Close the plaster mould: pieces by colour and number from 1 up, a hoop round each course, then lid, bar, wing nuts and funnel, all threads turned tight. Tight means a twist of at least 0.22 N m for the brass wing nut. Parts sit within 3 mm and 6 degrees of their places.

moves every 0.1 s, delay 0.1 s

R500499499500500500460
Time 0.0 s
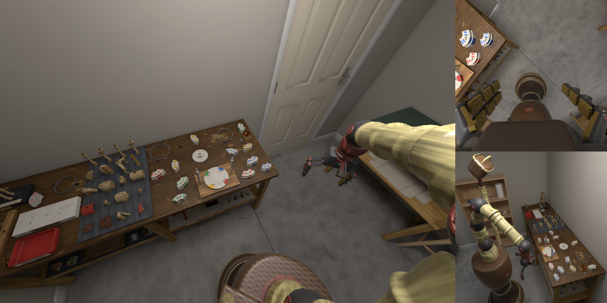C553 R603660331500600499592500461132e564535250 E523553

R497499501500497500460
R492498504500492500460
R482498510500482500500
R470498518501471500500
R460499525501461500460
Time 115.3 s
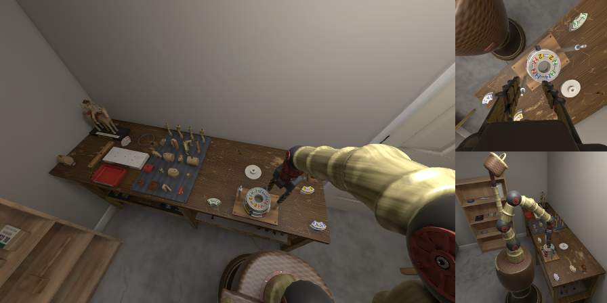C552 R561678326496600500439498579053e554536249 E516552

R564502525500519498500
R564507525500520498500
R563517525500519498500
R562527525500519498500
R558537524500517498500
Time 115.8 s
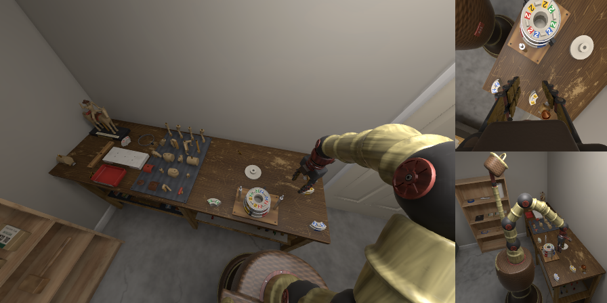C552 R589681338497600500464499593053e565541265 E516552

R554544522501516498500
R550549520501515498500
R547551518501515498500
R539548515501512498500
R530542511501509498500
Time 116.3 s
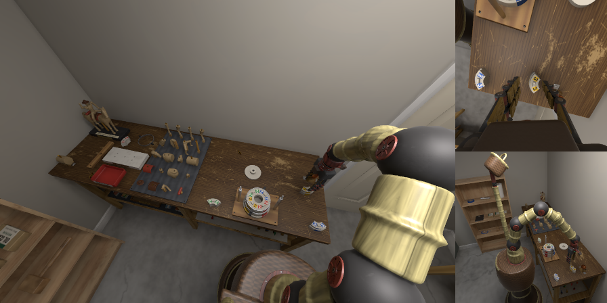C552 R617705349498600500493500600053e582556285 E516552

R517529506501506498500
R507517502
R501507500
hold
hold
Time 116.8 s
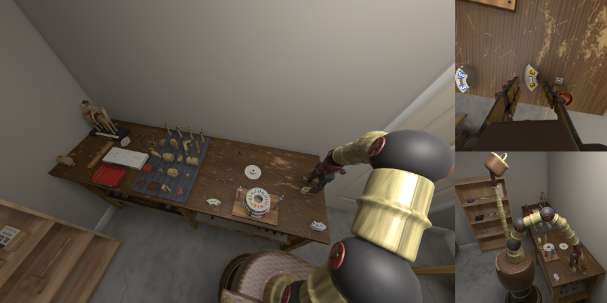C552 R623716352500600500500500600053e589566293 E516552

hold
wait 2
R499499499
R498499499
hold
hold
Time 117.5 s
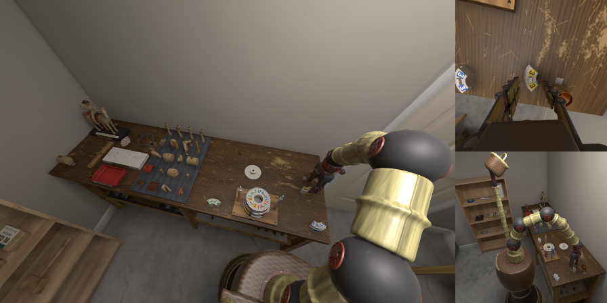C552 R622717352500600500500500600053e589566293 E516552

hold
R499504499
R498510499
R497518498499500500500
R499521499500500500469
R499520499500500500500
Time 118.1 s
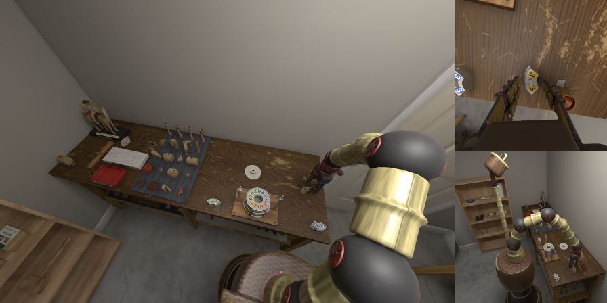C552 R622721352500600500500500600053e589569295 E516552

R500514499500500500465
R499506499
hold
hold
R500498499
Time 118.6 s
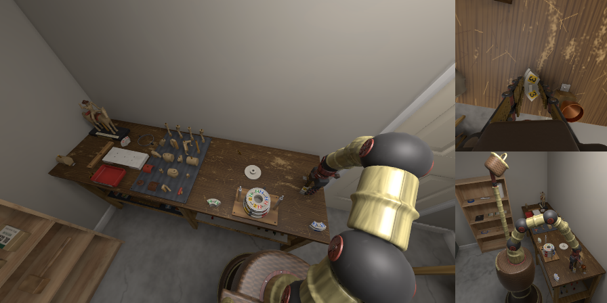C552 R622728352500600499500501600031e591573298 E516552

hold
hold
hold
R499497499
R499492499
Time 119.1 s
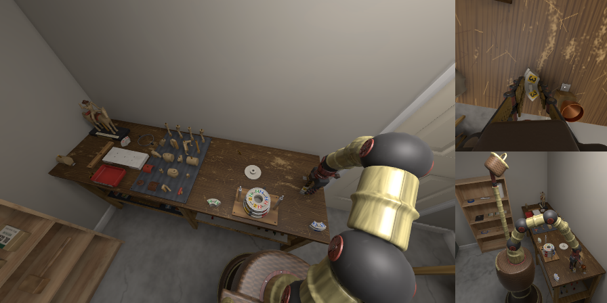C552 R622728352500600499500501600029e591573298 E516552

R499483499
R498468499500501500500
R494454497500502500500
R484443494500505500500
R473439491500509500500
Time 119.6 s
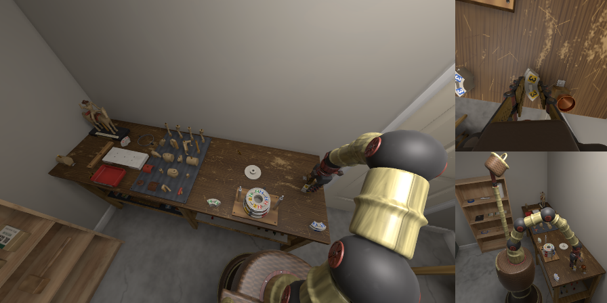C552 R621717351500600500501500600029e588566293 E516552

R462440488500512500500
R455444486499514501500
R452448485499515501500
R451449485499516501500
R448453483500518501500
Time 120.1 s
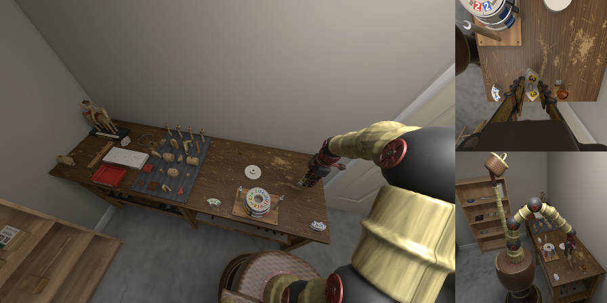C552 R606691347501600500519500598029e572547276 E516552

R444459481500519501500
R441471480500520502500
R438483480499520502500
R437493480499521502500
R437497480499521501500
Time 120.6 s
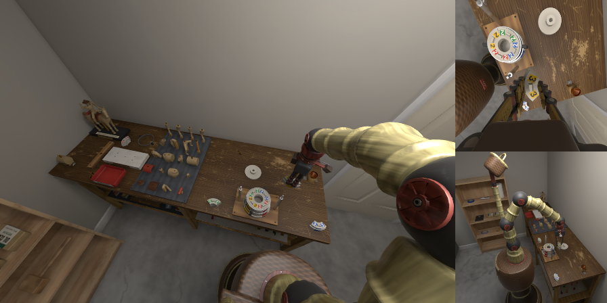C552 R576672338501600501552499586029e558538257 E516552

R437500479500521501500
R438504479500521502500
R443513480500519502500
R451522483500517502500
R466530489500512502500
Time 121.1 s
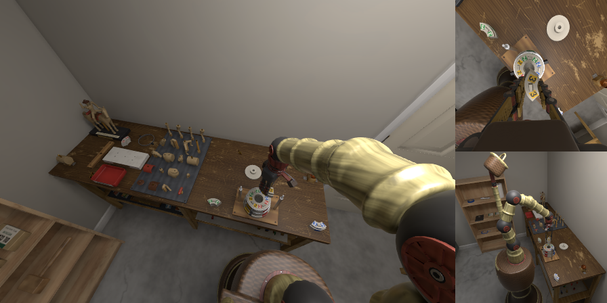C552 R545674329501600500578499562029e551536249 E516552

R479532493500507502500
R491526496
R497516497500501501500
R500505498
hold
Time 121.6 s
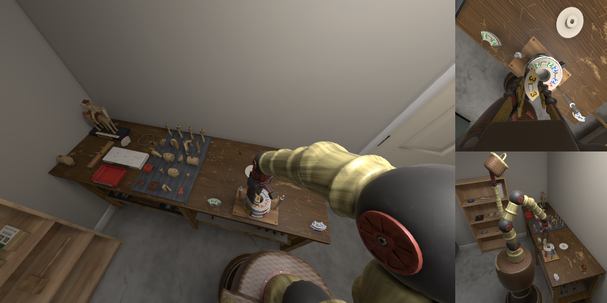C552 R535687325500600500585500553029e548539256 E516552

R501499498
R501499499
hold
hold
hold
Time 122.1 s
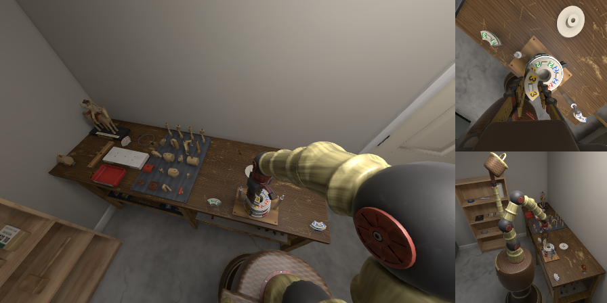C552 R535687325500600500585500553029e548540257 E516552

R502498498
hold
hold
hold
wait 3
R501505499500501500500
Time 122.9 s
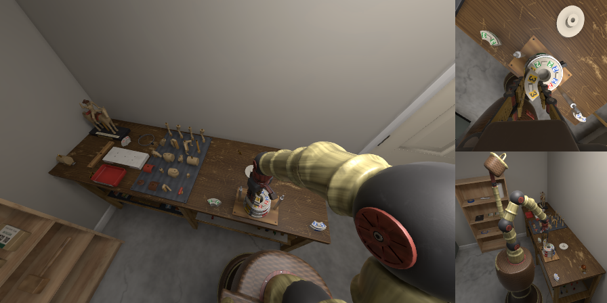C552 R535687325500600500585500553029e548539257 E516552

R501512499500502500500
R502520500500503499500
R502521501501503499500
R502520500500502500500
R502515500
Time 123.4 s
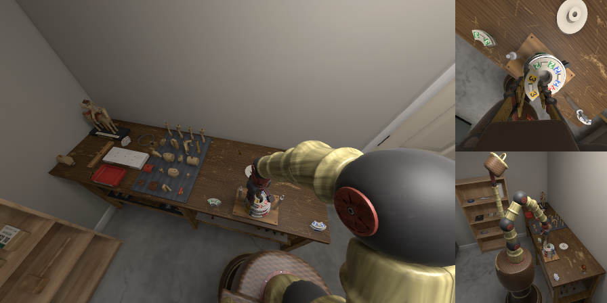C552 R536696325501600500587499549029e547542263 E516552

R502510500
R501507499
hold
hold
R500500498501500500510
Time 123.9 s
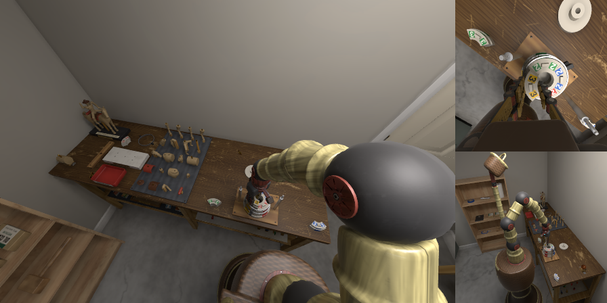C552 R536700326500600499587500549029e546545268 E516552

R500499498501500500511
hold
hold
R501498498
hold
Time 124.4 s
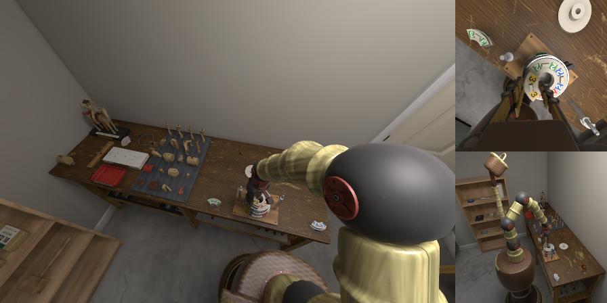C552 R536700326500600500587500549040e546545267 E516552

hold
R501497498
R500492499
R500484499500500500512
R501470499
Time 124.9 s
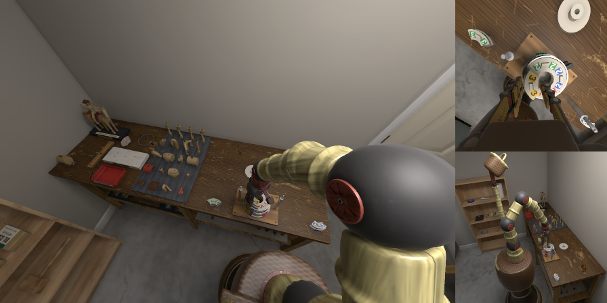C552 R536698326500600500587500549041e546544266 E516552

R501458498500501500500
R498454499500504500500
R493460499499510500500
R483473502499521500500
R473485505500533500500
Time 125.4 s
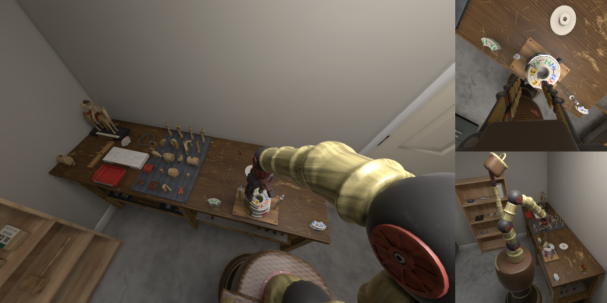C552 R534680326500600500591500541053e548538253 E516552

R465495505500543500500
R462498505500548501500
R460500504500551501500
R460502504500552501500
R460510504500552501500
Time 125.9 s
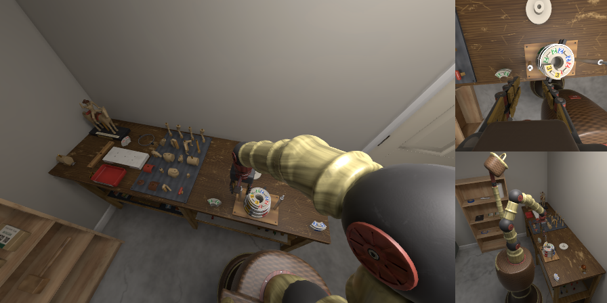C552 R516678329501600500594499465053e544538256 E516552

R460520505500551501500
R459534505500551501500
R459545505501551501500
R462553504501549501500
R465555504501546502500
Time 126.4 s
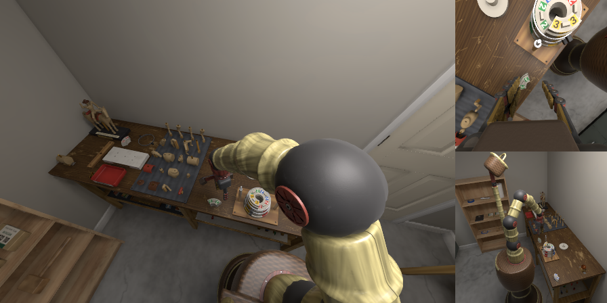C552 R497691332501600499540498408053e531545269 E516552

R472550503501537502500
R480542501501528501500
R489528500501516501500
R496517499501507501500
R500506499
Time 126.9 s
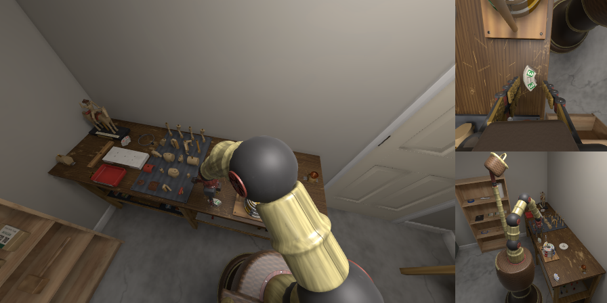C552 R485714333501600499483499401053e518559283 E516552

R501501499
hold
hold
R501505501501497501500
R501512503501495501500
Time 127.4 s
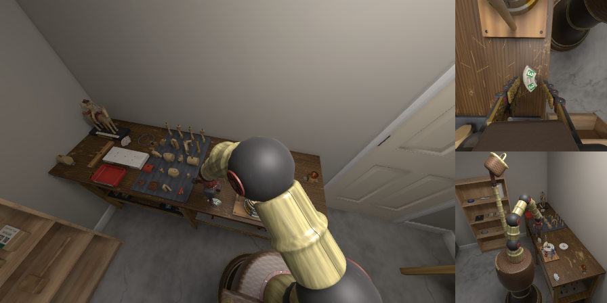C552 R484716333500600499482499402053e517560284 E516552

R501520502
R500523501500498500469
R501521499
R501515499501499500465
R501506499
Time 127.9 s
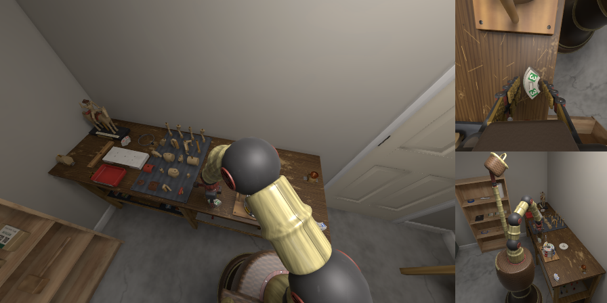C552 R484726334500600499487499401053e515566289 E516552

hold
hold
hold
hold
hold
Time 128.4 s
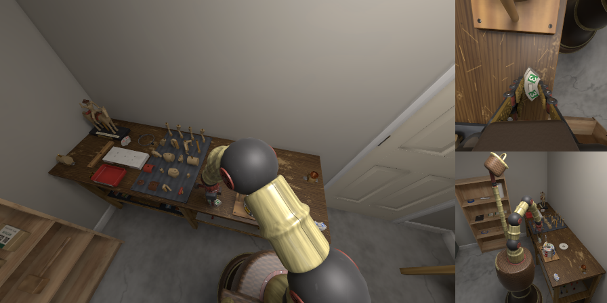C552 R484728335500600500488500401030e514568290 E516552

hold
hold
R500493498
R501484500
R504469506500499501500
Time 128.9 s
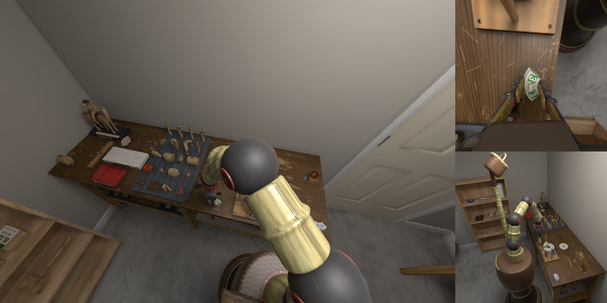C552 R484727334500600500488500401029e514567289 E516552

R508457514500497500500
R513449525500495500500
R519447533500493500500
R524448539499491500500
R529450540500488499500
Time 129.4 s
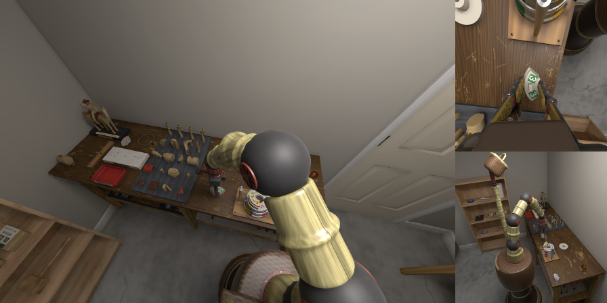C552 R490705346499600500495500400029e523557285 E516552

R534456537500486499500
R538462532501485499500
R542473521500485499500
R544484511500485499500
R546493497500485499500
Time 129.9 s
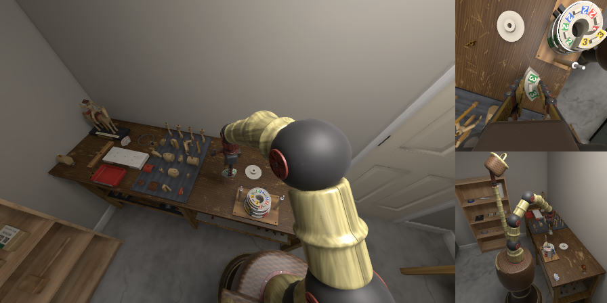C552 R508688361499600499520499402029e534551284 E516552

R547497485501484499500
R548499470501484499500
R547498461500485500500
R542498458500487500500
R534498461500490499500
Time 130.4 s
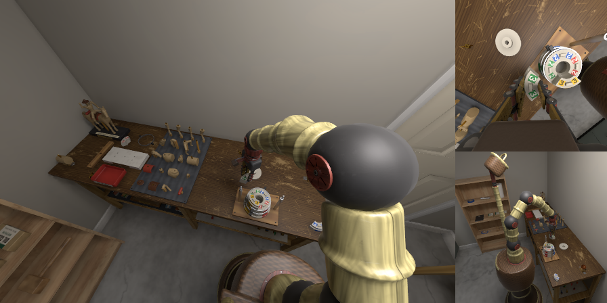C552 R531687350499600500545501411029e544546276 E516552

R522501472499493499500
R511502483
R504501494499499499500
hold
hold
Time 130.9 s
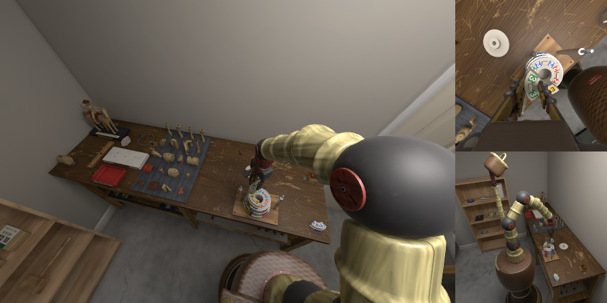C552 R538688341500600500552500415029e548543268 E516552

hold
hold
hold
hold
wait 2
R501505498
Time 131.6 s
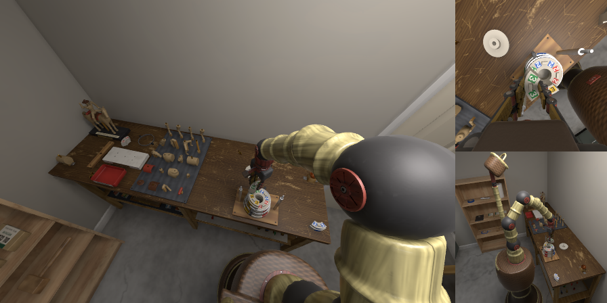C552 R538688340500600499552500415029e548543268 E516552

R502513497
R503521496
R503523496
R502520496
R501515496
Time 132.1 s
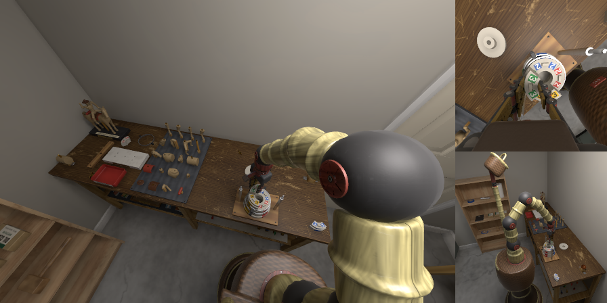C552 R539697340500600499552500415029e548546273 E516552

R501510497
R501507498
R501503499
hold
R501503499
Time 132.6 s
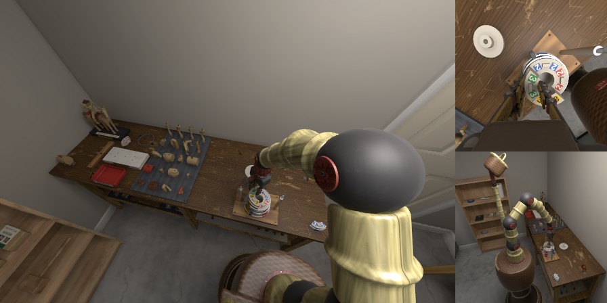C552 R539701340499600500552500415029e547548276 E516552

hold
hold
R501501498500500499510
R501499498
hold
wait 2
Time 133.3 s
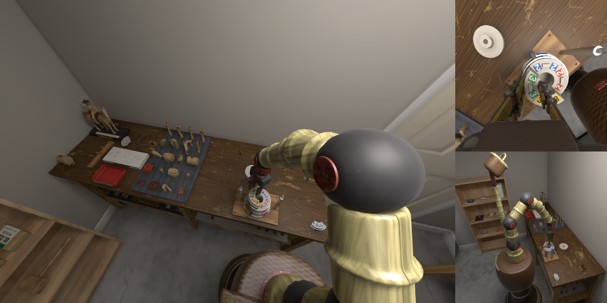C552 R539701339500600500552500415032e547548276 E516552

hold
R500498499
R500497499
R500491499
R501483498500499500513
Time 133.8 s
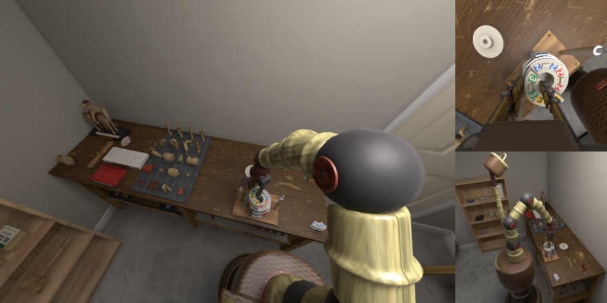C552 R539701339500600500552500415040e547548275 E516552

R502468498
R506457496500496500500
R515453493500488501500
R527459487499478500500
R542473480499466500500
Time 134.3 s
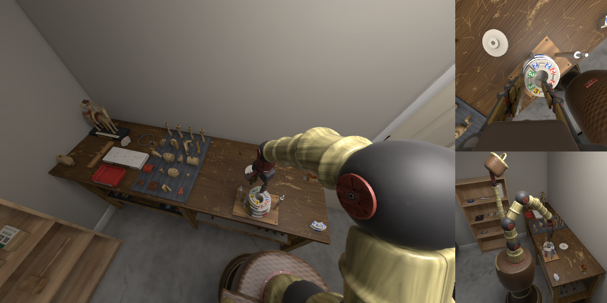C552 R542685338500600500558500419052e549541264 E516552

R553486476500457500500
R559495472499452500500
R560498472500451499500
R558499473500451498500
R557500473500452498500
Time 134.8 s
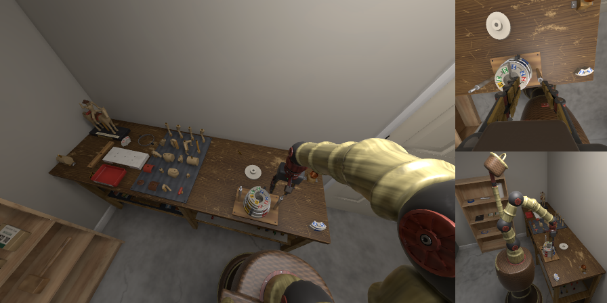C552 R566678327498600500597502477053e555537251 E516552

R557501473499452498500
R557503473499453498500
R557509473500453498500
R558518473500452499500
R556530473499453499500
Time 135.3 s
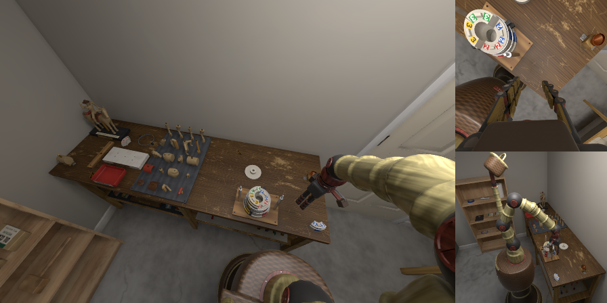C552 R590679316499600500588501548053e561537247 E516552

R554539475499456498500
R547548478500461498500
R538554481500468498500
R526554485500477498500
R514547491500487498500
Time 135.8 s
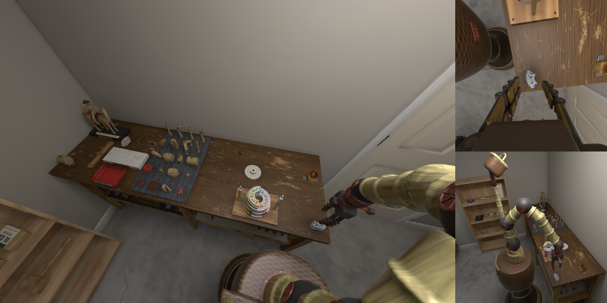C552 R616697305498600500532501595053e578545259 E516552

R505536496500494498500
R501523499
R499512499
hold
hold
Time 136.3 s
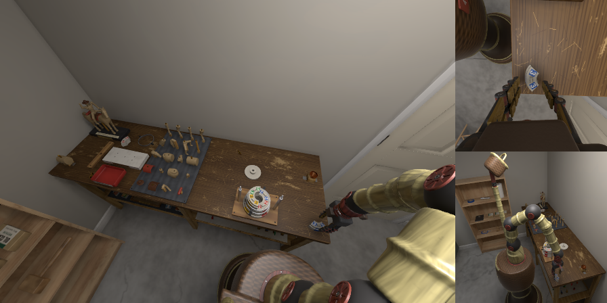C552 R621716301500600499515501599053e587554267 E516552

hold
hold
hold
R498499500
hold
hold
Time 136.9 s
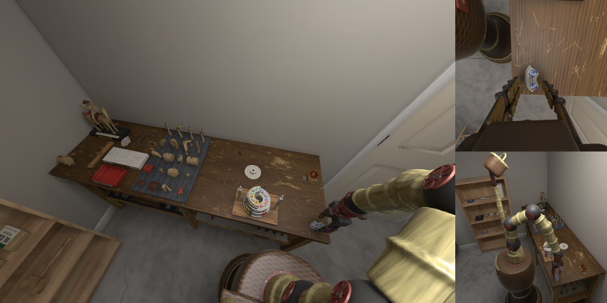C552 R621717302500600499515501599053e587554268 E516552

hold
R499504499
R499511500501501500500
R499519500
R500522500500500500469
R499520499500500500500
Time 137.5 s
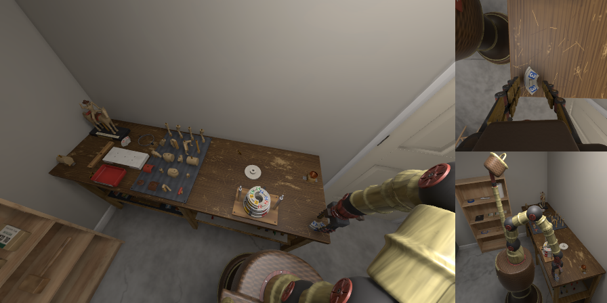C552 R621721302500600500516500599053e590557270 E516552

R499514499500500500465
R499506499
hold
hold
hold
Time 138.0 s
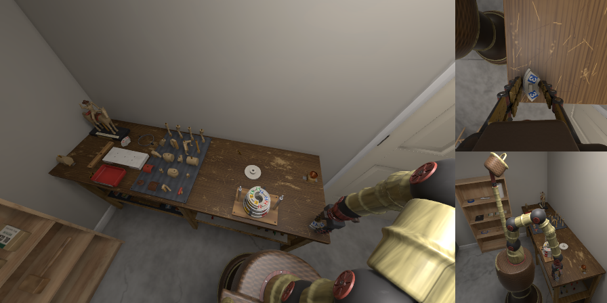C552 R620728302500600500516500599043e593561273 E516552

hold
hold
hold
hold
hold
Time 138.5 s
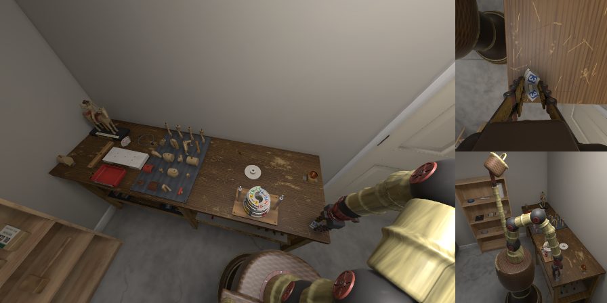C552 R620728302500600500516501599030e593561274 E516552

R499498500
R499492500
R499483501501501500500
R498467506501507500500
R497454514500515500500
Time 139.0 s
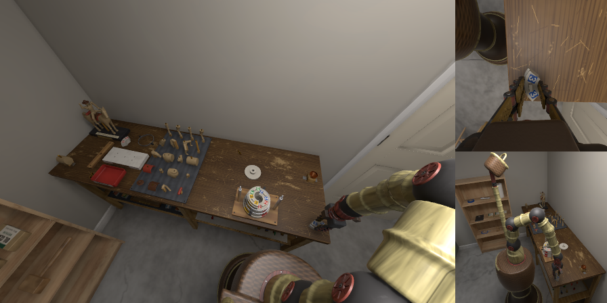C552 R620724302500600500517500599029e592560272 E516552

R493444525499525500500
R490442534500534500500
R488442540500542500500
R485446541500547501500
R483457540500550501500
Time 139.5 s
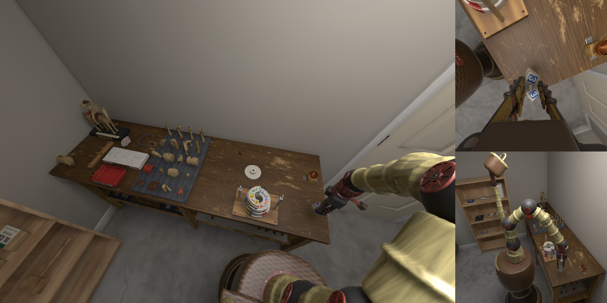C552 R617697317501600500565500576029e578547265 E516552

R481470538501552501500
R479485534501553500500
R477494531501553500500
R474498527501552501500
R473498524501552501500
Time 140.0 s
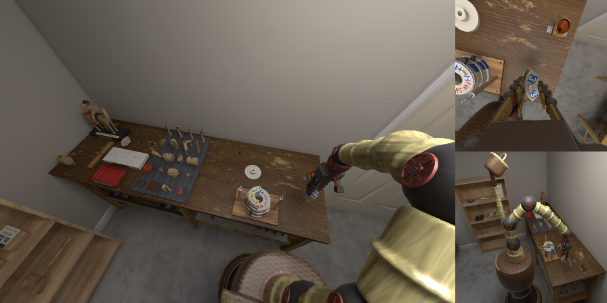C552 R607687335501600499600499496029e572544267 E516552

R471498519501552500500
R470499515501552500500
R467499511501552500500
R466499508501553501500
R464498504501553501500
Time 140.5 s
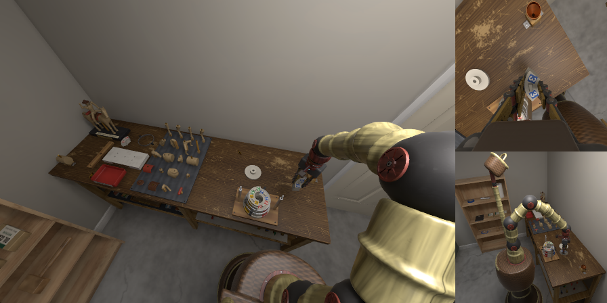C552 R592687344501600499559498419029e567545271 E516552

R463498500501552501500
R462498497501552501500
R460498494500552501500
R458498489500553501500
R457499486500552501500
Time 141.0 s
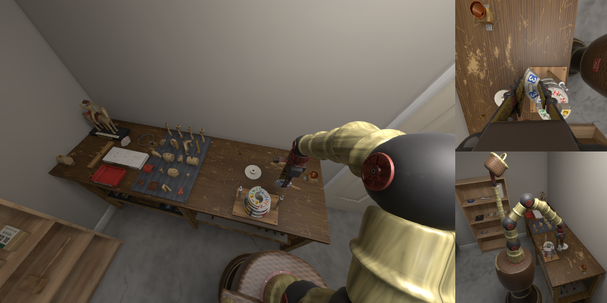C552 R572687343501600499472499404029e560544270 E516552

R458499484501548501500
R463499484500542501500
R473499487500530501500
R485501492500518501500
R494501496500508501500
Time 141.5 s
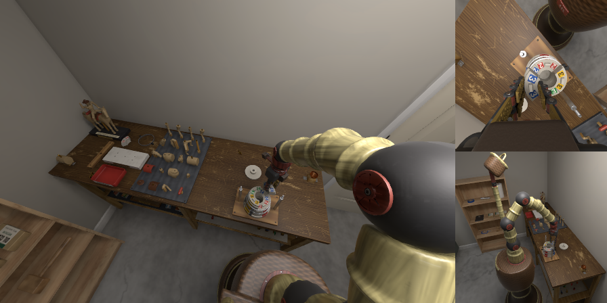C552 R555687337501600499417500444029e554542265 E516552

hold
hold
hold
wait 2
R501498498
R502498498
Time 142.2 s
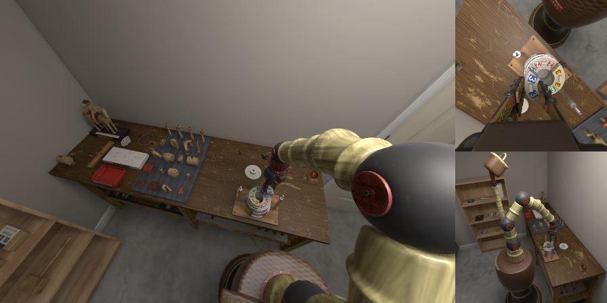C552 R553688337500600499415500448029e553542265 E516552

hold
hold
hold
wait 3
R500503498500502500500
R499509497501504500500
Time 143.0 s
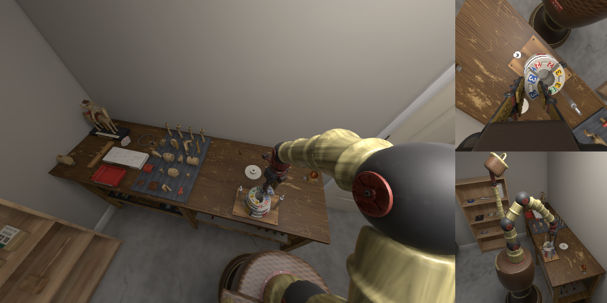C552 R554688336500600499415500448029e553542265 E516552

R499517497
R499521498
R499521497
R499517498
R500511498
